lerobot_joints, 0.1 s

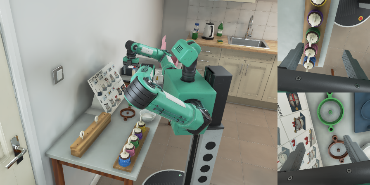R joints 93 98 -65 130 -72 112 -31, 328 -468 243, 1 0 -100, -92 40 -1, 77. L joints 127 23 -90 132 126 -81 -8, 293 36 262, 1 3 -100, -92 39 0, 77. Torso joints 591. Camera 483 1141 930, -12 -88 -47, -99 12 4
{"right_j1.pos": 93.4, "right_j2.pos": 97.6, "right_j3.pos": -64.6, "right_j4.pos": 129.5, "right_j5.pos": -71.7, "right_j6.pos": 111.5, "right_j7.pos": -31.1, "right_grip.pos": 70, "left_j1.pos": 127.4, "left_j2.pos": 22.9, "left_j3.pos": -89.5, "left_j4.pos": 131.7, "left_j5.pos": 125.8, "left_j6.pos": -81.0, "left_j7.pos": -7.8, "left_grip.pos": 70, "t1.pos": 590.9}

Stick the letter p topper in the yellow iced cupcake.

{"done": true}
